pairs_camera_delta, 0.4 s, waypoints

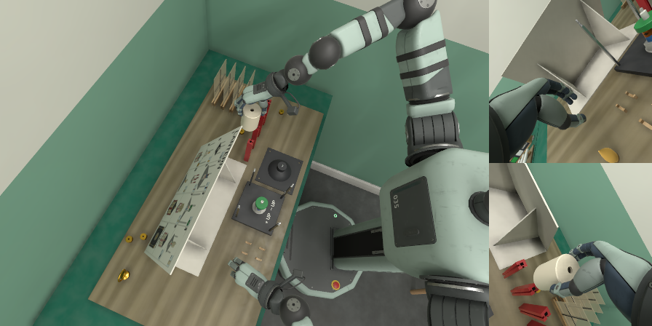R 20 -157 753, -9 37 92, -100 -7 -7, 52, tips 13 4 105, 20 69 105, 5 69 105, -8 35 47. L -12 304 709, -34 19 92, 76 63 15, 30, tips 12 -18 105, 20 -60 106, 6 -60 106, -8 -34 55. Base. Camera 880, 8 -38 -92

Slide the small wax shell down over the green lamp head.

R: position x=+68 y=+78 z=-45 rotation rx=+0.9 ry=-4.4 rz=-12.5 grip=-14 thumb thumb_x=+1 thumb_y=+12 thumb_z=+0 index index_x=-1 index_y=-6 index_z=-1 middle middle_x=+0 middle_y=-6 middle_z=-1 ring ring_x=+0 ring_y=+0 ring_z=+1 | L: position x=+0 y=+0 z=+0 rotation rx=+0.4 ry=+0.5 rz=-0.2 thumb thumb_x=+0 thumb_y=+0 thumb_z=+0 index index_x=+0 index_y=+0 index_z=+0 middle middle_x=+0 middle_y=-1 middle_z=+0 ring ring_x=+0 ring_y=+0 ring_z=+0 | base forward=+0 left=+0 turn_left=+0.0
